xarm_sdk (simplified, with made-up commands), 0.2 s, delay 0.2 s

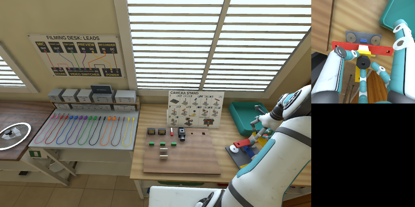R 495 -417 1021, 0 0 -100, -51 -86 0, 42, tips 0 -29 146, 100 -33 139, 17 24 146, -17 23 146, -103 -33 138. Base. Camera 23 187 1720, 70 3 -71, 4 -100 0
arm.set_servo_cartesian([495.4, -416.6, 1020.8, -179.8, -0.1, -30.8])
arm.set_gripper_position(226)
arm.move_thumb(0.0, -28.8, 145.8)
arm.move_index(100.4, -32.9, 138.6)
arm.move_middle(17.1, 23.9, 146.3)
arm.move_ring(-17.1, 23.4, 146.3)
arm.move_little(-102.9, -33.2, 137.5)
base.move(0.0, 0.0, 0.0)

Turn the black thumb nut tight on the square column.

arm.set_servo_cartesian([494.9, -416.8, 1020.8, -179.8, 0.0, 17.6])
arm.set_gripper_position(236)
arm.move_thumb(0.0, -29.9, 146.8)
arm.move_index(112.1, -36.9, 128.8)
arm.move_middle(17.5, 24.3, 146.5)
arm.move_ring(-17.2, 24.5, 146.3)
arm.move_little(-111.9, -36.2, 130.5)
base.move(-0.1, 0.0, 0.0)
